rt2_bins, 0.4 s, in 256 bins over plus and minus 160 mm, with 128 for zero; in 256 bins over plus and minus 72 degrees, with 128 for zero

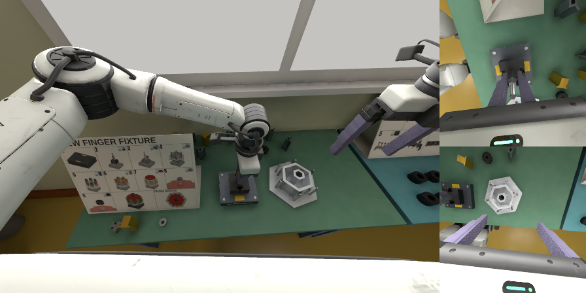R 379 -365 297, 0 0 -100, 0 -100 0, 128. L 386 -67 124, 1 0 -100, 100 8 1, 24. Base. Head 1 52. Camera 146 1 601, 62 1 -79, 2 -100 0

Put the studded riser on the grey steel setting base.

0 128 128 128 128 128 128 0 128 128 122 128 128 128 255 128 128 128 128 128
